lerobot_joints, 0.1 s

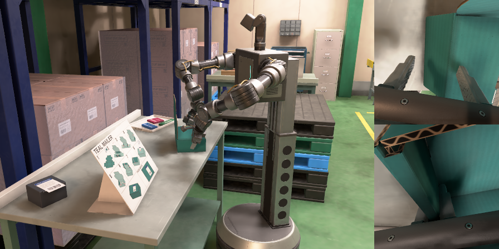R joints 85 8 -124 110 -67 -39 21, 479 -120 876, 41 -5 -91, 14 99 1, 9. L joints 81 47 -112 107 -26 5 -48, 489 159 934, 9 -66 -74, -26 -74 63, 71. Torso joints 827. Base. Camera 915 1908 1589, -21 -93 -30, -97 22 -1
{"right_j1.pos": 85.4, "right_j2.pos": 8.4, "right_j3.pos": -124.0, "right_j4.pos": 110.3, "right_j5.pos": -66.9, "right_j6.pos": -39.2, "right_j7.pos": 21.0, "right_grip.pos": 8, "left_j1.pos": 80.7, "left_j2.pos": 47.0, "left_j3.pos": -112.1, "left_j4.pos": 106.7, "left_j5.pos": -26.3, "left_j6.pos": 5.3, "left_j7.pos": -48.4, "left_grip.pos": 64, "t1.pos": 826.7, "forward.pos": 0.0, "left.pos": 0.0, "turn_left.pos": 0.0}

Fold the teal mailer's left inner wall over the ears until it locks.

{"right_j1.pos": 85.2, "right_j2.pos": 7.9, "right_j3.pos": -123.9, "right_j4.pos": 109.4, "right_j5.pos": -67.2, "right_j6.pos": -38.3, "right_j7.pos": 21.1, "right_grip.pos": 0, "left_j1.pos": 79.7, "left_j2.pos": 42.8, "left_j3.pos": -112.4, "left_j4.pos": 110.4, "left_j5.pos": -25.4, "left_j6.pos": -5.4, "left_j7.pos": -46.0, "left_grip.pos": 65, "t1.pos": 827.3, "forward.pos": 0.0, "left.pos": 0.0, "turn_left.pos": 0.0}
